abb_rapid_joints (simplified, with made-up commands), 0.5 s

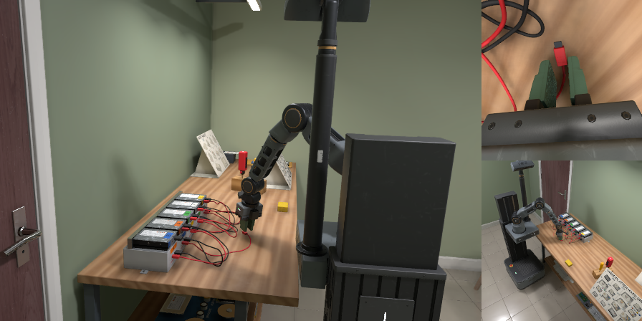R joints -53 48 103 -8 20 22, 357 383 36, 14 11 -99, 61 -79 0, 19. Torso joints 548. Base. Camera -1046 283 598, 98 9 -20, 10 -99 3
MoveAbsJ [-53.2,47.8,102.6,-7.5,20.3,22.4], v10, fine, tool0;
g_MoveTo 18.6;
Set_torso [548.1];
Set_base [0.0,0.0,0.0];

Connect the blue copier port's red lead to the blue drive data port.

MoveAbsJ [-53.3,50.9,101.8,-8.1,17.9,22.5], v50, fine, tool0;
